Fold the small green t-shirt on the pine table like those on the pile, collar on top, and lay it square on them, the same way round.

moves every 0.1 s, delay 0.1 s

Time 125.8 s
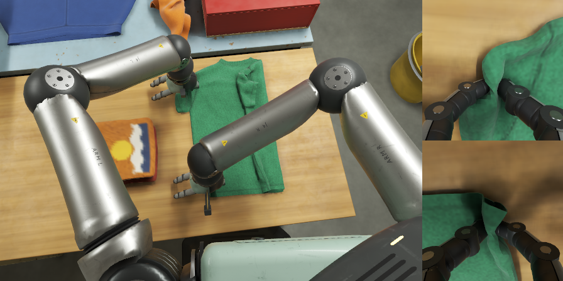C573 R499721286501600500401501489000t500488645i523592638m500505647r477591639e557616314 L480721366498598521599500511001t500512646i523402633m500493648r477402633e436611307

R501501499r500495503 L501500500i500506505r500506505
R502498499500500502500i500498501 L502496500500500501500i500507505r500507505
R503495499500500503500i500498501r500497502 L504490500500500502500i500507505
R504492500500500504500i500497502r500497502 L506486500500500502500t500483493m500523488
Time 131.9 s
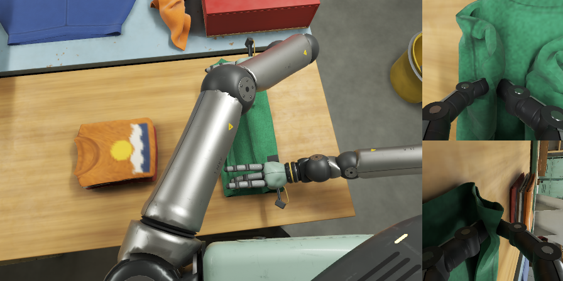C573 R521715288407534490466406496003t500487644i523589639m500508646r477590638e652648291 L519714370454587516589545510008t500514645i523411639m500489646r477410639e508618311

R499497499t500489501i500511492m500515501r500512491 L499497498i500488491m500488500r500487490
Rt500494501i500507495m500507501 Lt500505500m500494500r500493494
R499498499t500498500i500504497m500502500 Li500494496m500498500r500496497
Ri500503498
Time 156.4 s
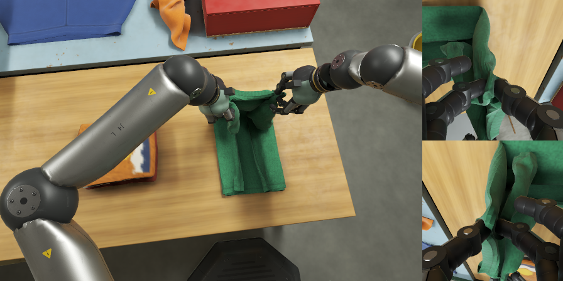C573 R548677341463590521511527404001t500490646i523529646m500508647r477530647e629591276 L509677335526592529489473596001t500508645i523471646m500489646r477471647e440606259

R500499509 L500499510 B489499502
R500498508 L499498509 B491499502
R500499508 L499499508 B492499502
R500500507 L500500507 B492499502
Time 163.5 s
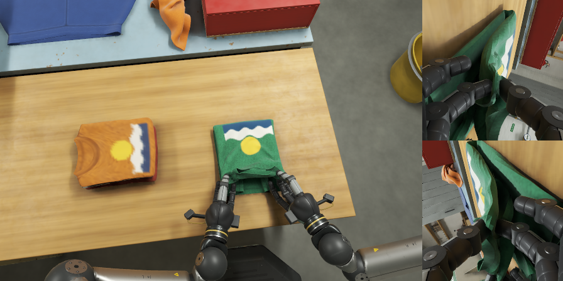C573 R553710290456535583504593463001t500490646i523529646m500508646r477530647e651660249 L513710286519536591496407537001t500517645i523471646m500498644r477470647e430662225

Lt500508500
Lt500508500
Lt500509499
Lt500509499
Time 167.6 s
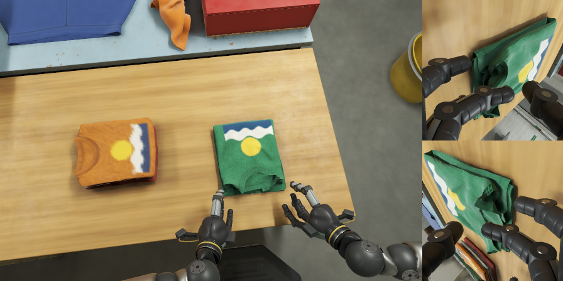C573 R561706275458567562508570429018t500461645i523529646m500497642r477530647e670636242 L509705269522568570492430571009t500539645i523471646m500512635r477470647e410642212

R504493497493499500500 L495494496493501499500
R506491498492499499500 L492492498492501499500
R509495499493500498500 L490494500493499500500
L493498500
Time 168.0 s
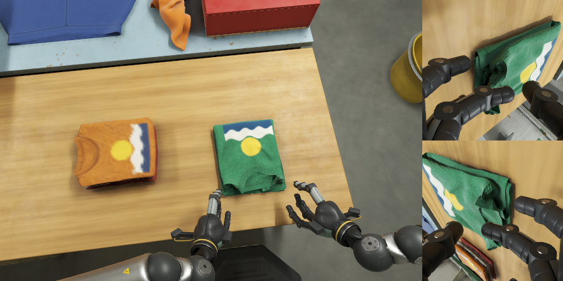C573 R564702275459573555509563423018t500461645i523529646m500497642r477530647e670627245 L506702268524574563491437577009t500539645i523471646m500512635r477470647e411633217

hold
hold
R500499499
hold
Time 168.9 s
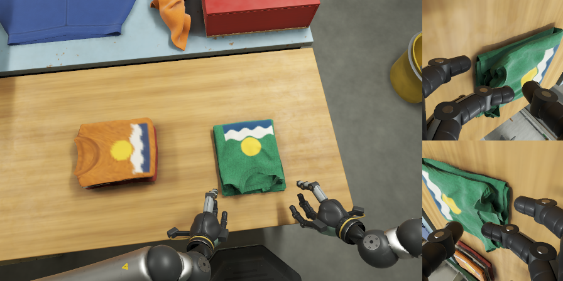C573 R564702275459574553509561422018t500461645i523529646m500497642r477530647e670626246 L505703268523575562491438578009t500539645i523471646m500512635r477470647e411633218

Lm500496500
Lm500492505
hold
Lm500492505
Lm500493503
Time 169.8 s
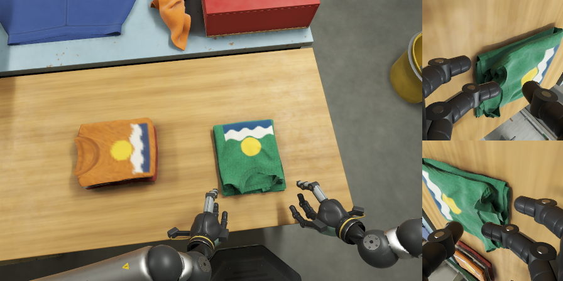C573 R564702275459574553509561422018t500461645i523529646m500497642r477530647e670626246 L505703268523575562491438578023t500539645i523471646m500498643r477470647e411633218

Lm500495501
Lm500494501
Lm500494502
Rm500508504 Lm500494502
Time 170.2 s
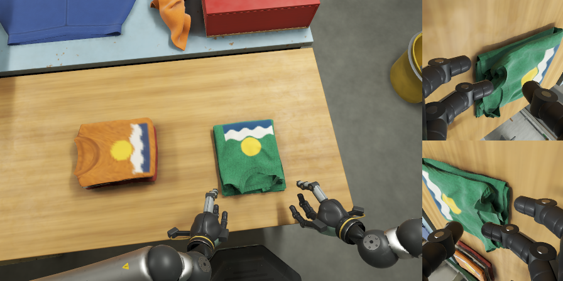C573 R564702275459574553509561422018t500461645i523529646m500497642r477530647e670626246 L505703268523575562491438578030t500539645i523471646m500491644r477470647e411633218

Rm500504500 Lm500494501
Rm500504500 Lm500494501
Rm500504500 Lm500494501
Rm500505501 Lm500494501
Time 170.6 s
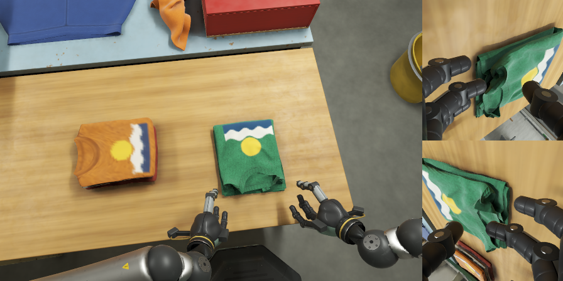C573 R564702275459574553509561422023t500461645i523529646m500501643r477530647e670626246 L505703268523575562491438578037t500539645i523471646m500484646r477470647e411633218

Rm500505501 Lm500494501
Rm500505501 Lm500494500
Rm500506501 Lm500494500
Rm500506501 Lm500494500
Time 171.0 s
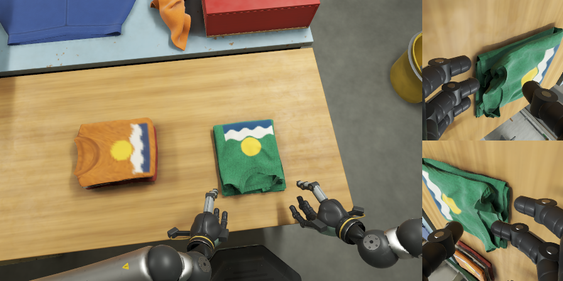C573 R564702275459574553509561422029t500461645i523529646m500507644r477530647e670626246 L505703268523575562491438578044t500539645i523471646m500477647r477470647e411633218

Rm500506501 Lm500494500
Rm500506501 Lm500494500
Rm500506501
Rm500506501
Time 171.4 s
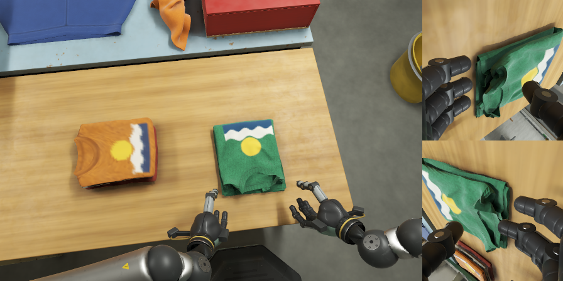C573 R564702275459574553509561422036t500461645i523529646m500515645r477530647e670626246 L505703268523575562491438578051t500539645i523471646m500470647r477470647e411633218

R498500500500500499500m500506501 L501499501500500501500
R491498506500499495500m500506501 L508497508499502504500
R483496514501498491500m500506501 L515495517498504508500
R479495522501497487500m500506500 L517495526498505511500
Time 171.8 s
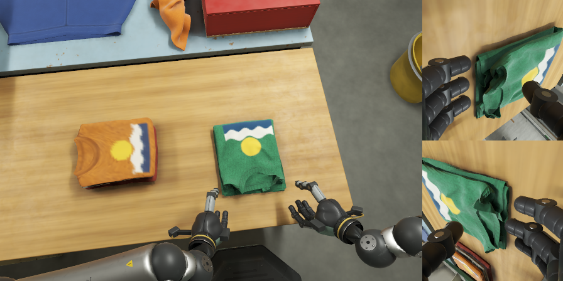C573 R562702277462576553513561422043t500461645i523529646m500522647r477530647e660622256 L508702270521577561495439579053t500539645i523471646m500469647r477470647e418631230

R478496527501497484500m500506500 L517495530498505513500
R479496529501497485500m500506500e437475534 L515495531498504512500e543477543
R480497530501498489500m500505500e455483520 L511496533499503509500e531477527
R483499534501499494500e475494511 L508499537499501505500
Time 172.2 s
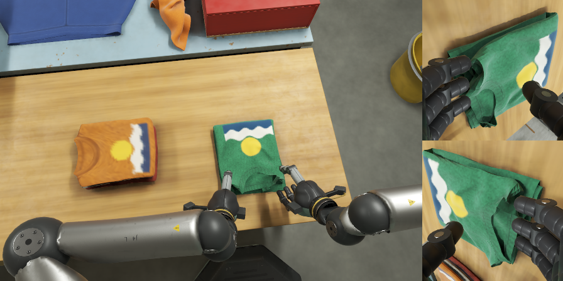C573 R553701289475581553529558424050t500461645i523529646m500528647r477530647e635612272 L514701284512581557511442580053t500539645i523471646m500469647r477470647e435622248

R485503537e489502505 L506503539
R489507534 L504507535500500501500e503514502
R493510528 L502510529
R496515521 L499515521
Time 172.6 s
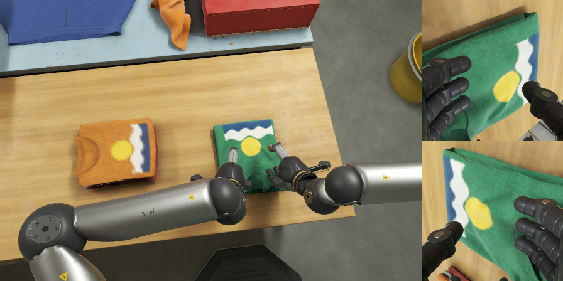C573 R547703304478582553531557424052t500461645i523529646m500531647r477530647e631614273 L516703300509582556514443581053t500539645i523471646m500469647r477470647e439625250

R498518514 L498518515
R500512506 L498512506
L499503501
hold
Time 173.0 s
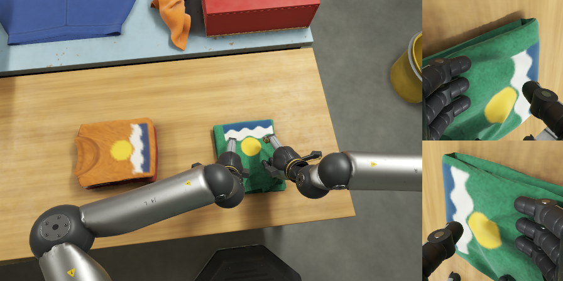C573 R546709310478582553531557424052t500461645i523529646m500531647r477530647e631618273 L516709306509582556514443581053t500539645i523471646m500469647r477470647e438628249

hold
hold
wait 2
R500500500
hold
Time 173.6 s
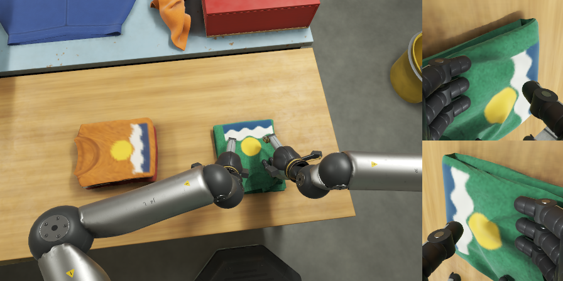C573 R546709310478582553531557424052t500461645i523529646m500531647r477530647e631618273 L516709306509582557514443581053t500539645i523471646m500469647r477470647e438628249

hold
hold
R500502495 L501502496
R501505492 L501505493
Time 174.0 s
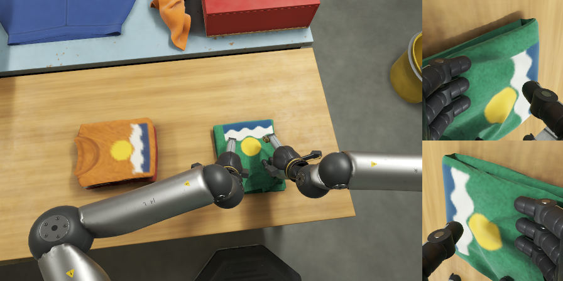C573 R546710310478582553531557424052t500461645i523529646m500531647r477530647e631618273 L516710306509582557514443581053t500539645i523471646m500469647r477470647e438629249

R501506491 L502507490
R502505489 L501506489
R502503487 L501503488
R502502487 L502501486
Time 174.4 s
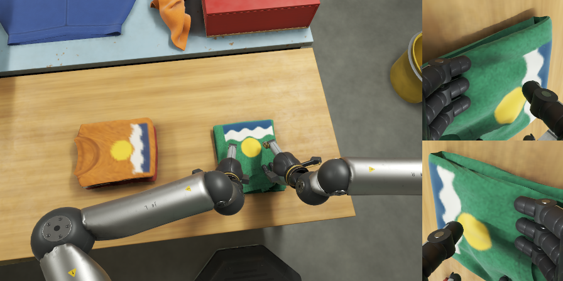C573 R547712305478582553531557424052t500461645i523529646m500531647r477530647e631620273 L516712301509582557514443581053t500539645i523471646m500469647r477470647e438631249

R501501485 L502501485
R501500484 L502500484
R501500483 L502500483
R502500483 L502500484
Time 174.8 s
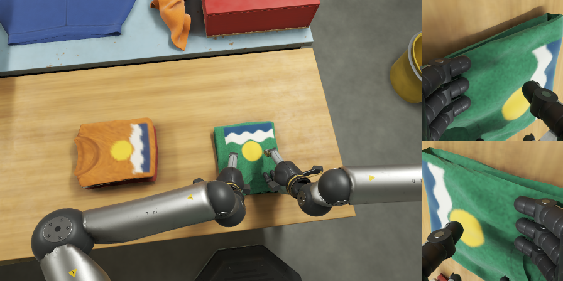C573 R547713299478582553531557424052t500461645i523529646m500531647r477529647e631621273 L517713295509582557514442581053t500539645i523471646m500469647r477471647e438632248

R502500484 L503500484
R502500484e495498501 L503500484
R502500484e495498501 L502500484
R502500485 L501500485
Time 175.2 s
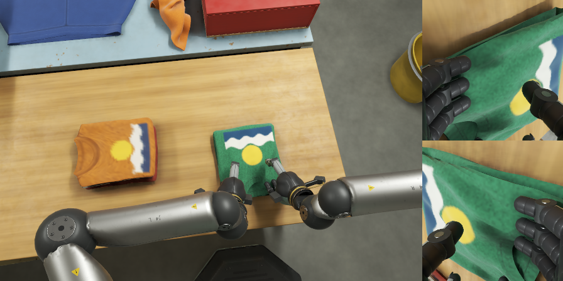C573 R548713292478582553531558424052t500461645i523529646m500531647r477529647e630621273 L518713288510582557514443581053t500539645i523471646m500469647r477471647e439633249

R502500486 L501500486
R501500487 L502500486
R501500488 L502501488
R501500490 L502501490
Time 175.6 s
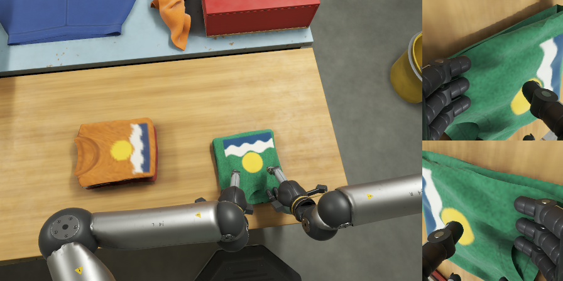C573 R549714287478582553531558424052t500461645i523529646m500531647r477529647e629622274 L518714283510582557514442581053t500539645i523471646m500469647r477471647e440634249

L501500494
R500499497
hold
hold
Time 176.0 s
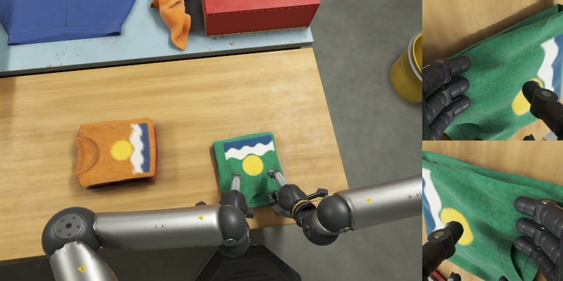C573 R549714285478582553531557424052t500461645i523529646m500531647r477529647e628623274 L518714281509582557514443581052t500539645i523471646m500469647r477471647e440634249

hold
hold
L500499498
L501498498
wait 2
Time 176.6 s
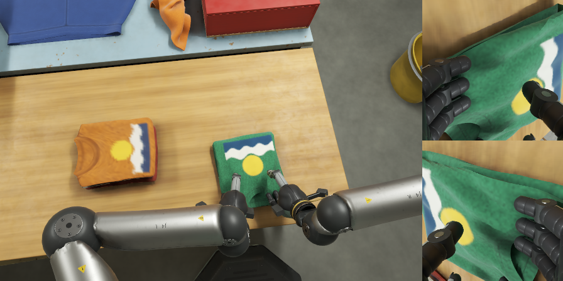C573 R549714285478582553531557424052t500461645i523529646m500531647r477529647e628623274 L519714281509582557514443581052t500539645i523471646m500469647r477471647e441634250

hold
R500491499499500499500 L500491499499500500500e499489504
R500483500497500499500 L500482500498500500500e503475508
R499481504496500498500 L500481504496501501500e503470508
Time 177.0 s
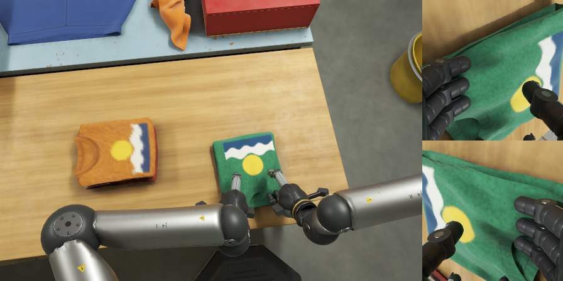C573 R549710286478583551532556423052t500461645i523529646m500531647r477529647e628620274 L519710281510583555514444582053t500539645i523471646m500469647r477471647e441629251

R499485508496499498500 L500485508495502501500e499478502
R497491516495497498500 L499490516494503501500
R496495523495496498500 L498494523494503501500
R496500522495496498500 L497500523495503501500
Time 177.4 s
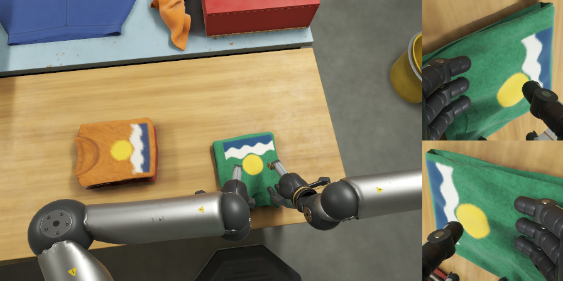C573 R548706292480587544536549421052t500461645i523529646m500531647r477529647e630615274 L518706288510587548518451585053t500539645i523471646m500469647r477471647e440622251

R497504516496497498500 L497505516496503501500
R498503507498498499500 L498503507498502500500
R499501501 L499500501
hold
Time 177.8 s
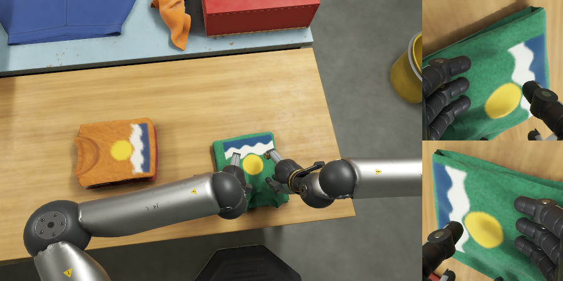C573 R547707297480589540540545420052t500461645i523529646m500531647r477529647e630615274 L517707293511589544521455587053t500539645i523471646m500469647r477471647e439622251

hold
R500502499 L500502499
R500505499 L500505499
R500506499 L500506499
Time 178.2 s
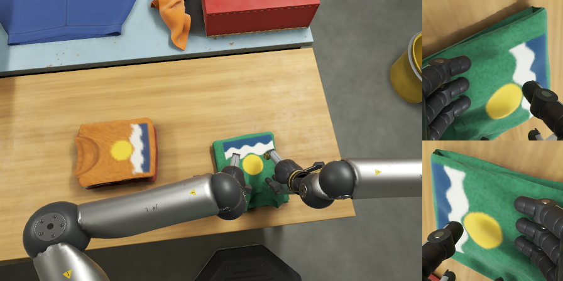C573 R547709297480589540540545420052t500461645i523529646m500531647r477529647e630616274 L517709293511589544521455587053t500539645i523471646m500469647r477471647e439623250

R500506499 L500507499
R500507499 L500508499
R500508499 L500508499
R500508499 L500507499
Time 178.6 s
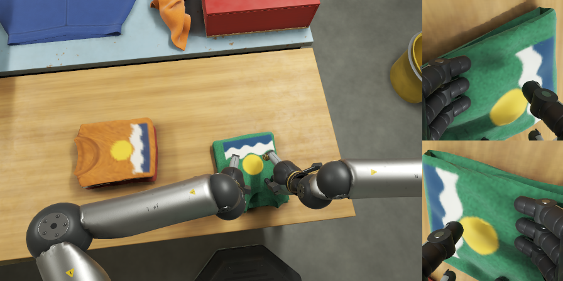C573 R547712297480589540540545420052t500461645i523529646m500531647r477529647e630619274 L517712293511589544521454587053t500539645i523471646m500469647r477471647e439626250

R500507499 L501507499
R501506499 L500507499
R501505499 L500505499
R500503499 L500502499
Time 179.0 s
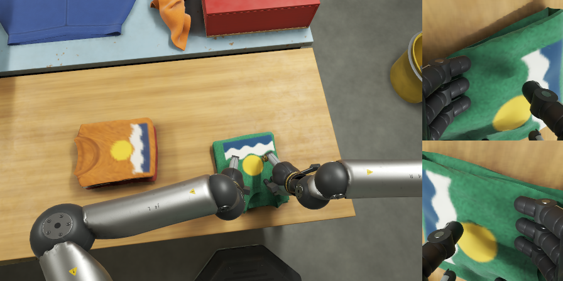C573 R547715297480589540540545420052t500461645i523529646m500531647r477529647e630621273 L517715293511589544521455587052t500539645i523471646m500469647r477471647e439628250

hold
hold
R501500495 L501500496
R501500492 L501500493
R501500489r500501500 L501499490
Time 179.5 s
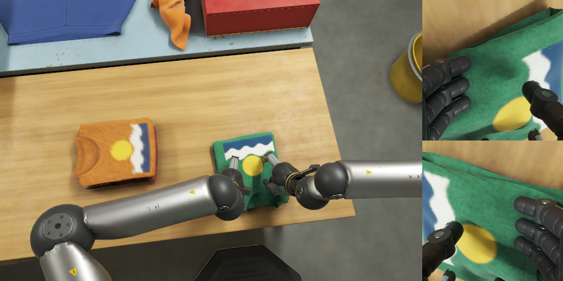C573 R547716296480589540540545420051t500461645i523529646m500530646r477528647e630621273 L517716292511589544521454587052t500539645i523471646m500469646r477471647e439628250

R501500488 L501499489
R502500488 L502500489
R502500488 L502500489
R502499488e498497501 L501499489
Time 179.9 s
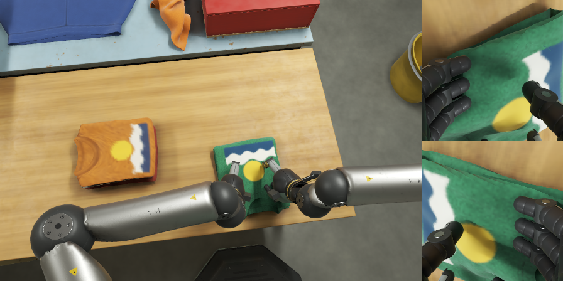C573 R547716291480589540540545420051t500461645i523529646m500530646r477528647e630622273 L518716287511589544521454587052t500539645i523471646m500469646r477471647e439628250

R501499488 L501499489
R500499489 L501499490
R501500490 L501500492
L501500495
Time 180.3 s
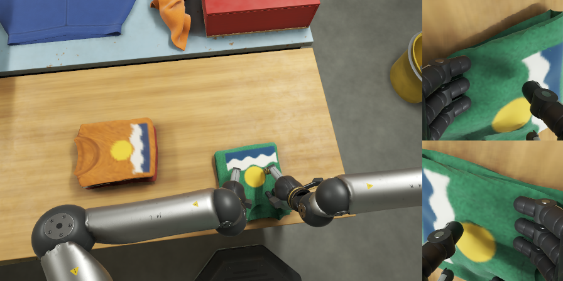C573 R548715287480589540540545420051t500461645i523529646m500530646r477528647e629621274 L518715283511589544521454587052t500539645i523471646m500469646r477471647e439629250

hold
R500500499
hold
R500500498 L501499498
R501500495 L501499495
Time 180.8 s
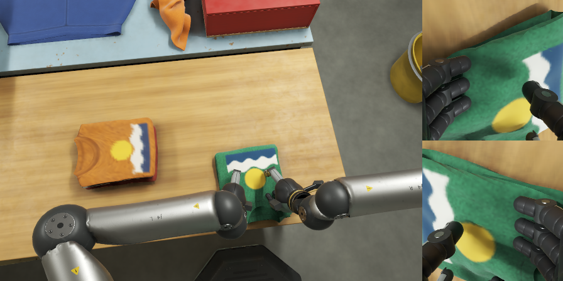C573 R548716286480589540540545420051t500461645i523529646m500530646r477528647e629621274 L518715283511589544521455587052t500539645i523471646m500469646r477471647e440629250

R501499491 L501499492
R501499488 L501500489
R502500487 L502500487e504499502
R502500485 L502500486e504498503
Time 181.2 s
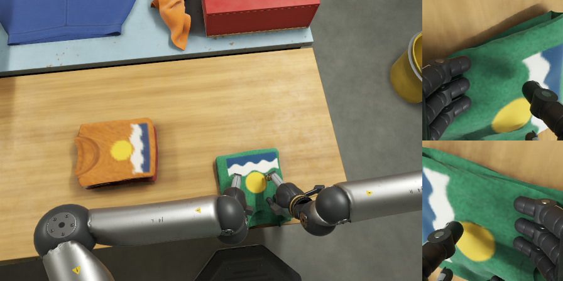C573 R549716281480589540540545420051t500461645i523529646m500530646r477528647e628621274 L519716278511589544521454587052t500539645i523471646m500469646r477471647e440629250

R502500485 L502499486
R501499484 L502499485
R501499484 L502499486
R501500485 L502500486e506499503
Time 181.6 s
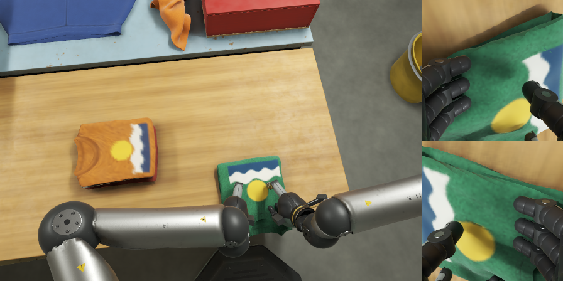C573 R549716275480589540540545420051t500461645i523529646m500530646r477528647e626622275 L519715273511589544521454587052t500539645i523471646m500469646r477471647e442629251

R502500487 L501500487e506494504
R502499487 L502499489e506493505
R501500489 L501499490e505492505
R500500494 L501499493
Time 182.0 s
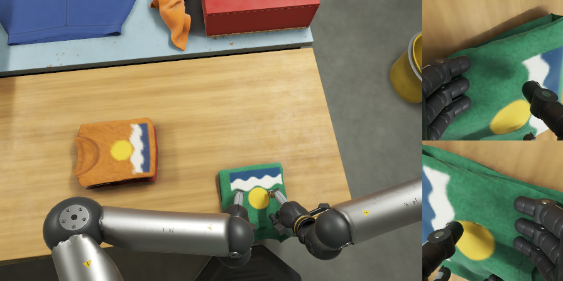C573 R550716270480589540540545420051t500461645i523529646m500530646r477528647e623623275 L520715268511589544521454587052t500539645i523471646m500469646r477471647e445626254

hold
hold
hold
hold
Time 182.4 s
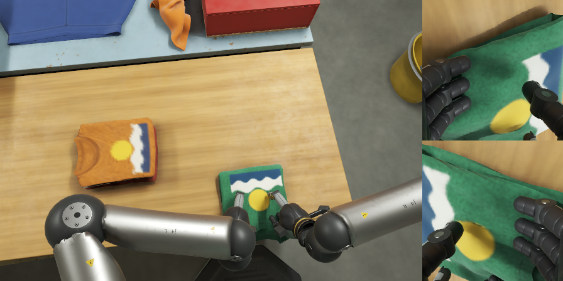C573 R550716270480589540540545420051t500461645i523529646m500530646r477528647e623623275 L520715267511589544521455587052t500539645i523471646m500469646r477471647e446625254

R501491498 L500491499e502486503
R501482498 L500482499e506472505
R500477499e495474502 L501477499e505471504
R501477500e494467501 L500477499e503471502
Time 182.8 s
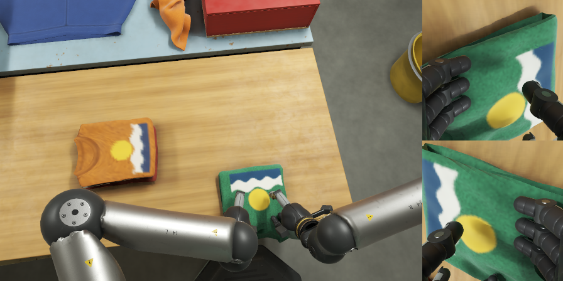C573 R550709269480589540539545420052t500461645i523529646m500531647r477529647e622616276 L520709267511589544521454587052t500539645i523471646m500469647r477471647e447616256

R505478502e505472498 L493478501e496470497
R511481504 L487480502e486476491
R516484506 L484484503
R516488507 L484488502
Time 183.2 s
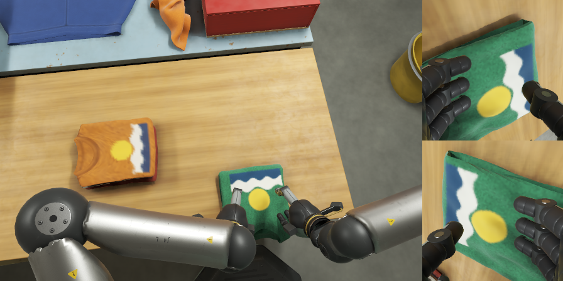C573 R554701271480589540540545420052t500461645i523529646m500531647r477529647e628607274 L515701268511589544521454587052t500539645i523471646m500469647r477471647e443606252

R510492504 L489493501
hold
hold
hold
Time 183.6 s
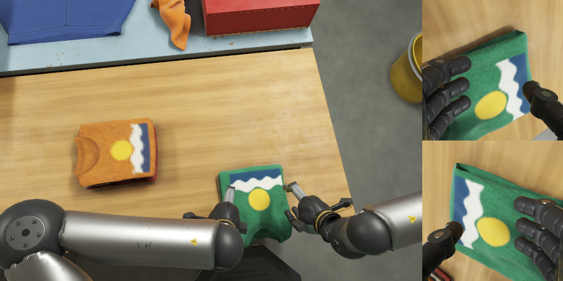C573 R557699273480589540540545420052t500461645i523529646m500531647r477529647e632606272 L512699269511589544521455587052t500539645i523471646m500469647r477471647e439605250

R500500499
B499500500
B491500500
B477500500
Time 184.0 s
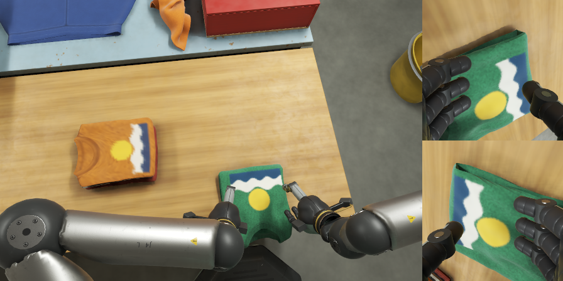C573 R557700272480589540540545420052t500461645i523529646m500531647r477529647e632606271 L512700268511589544521455587052t500539645i523471646m500469647r477471647e439605248

B462501500
L501496494 B451501500
B446501499
B447501499
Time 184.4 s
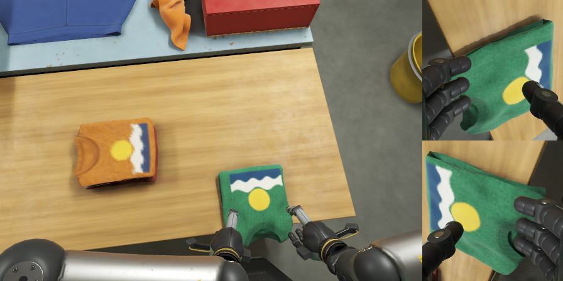C573 R559699251480589541540545420052t500461645i523529646m500531647r477529647e634605251 L514699247511589544521454586052t500539645i523471646m500469647r477471647e441605229

B457501500
B469500500
B485500500
hold
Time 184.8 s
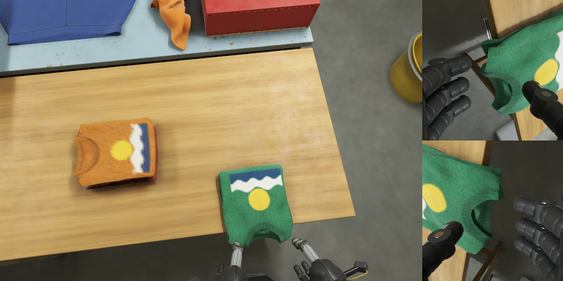C573 R561699237480589541539546420052t500461645i523529646m500531647r477529647e636606236 L516699233511589544521454586052t500539645i523471646m500469647r477471647e442605214

hold
hold
hold
hold
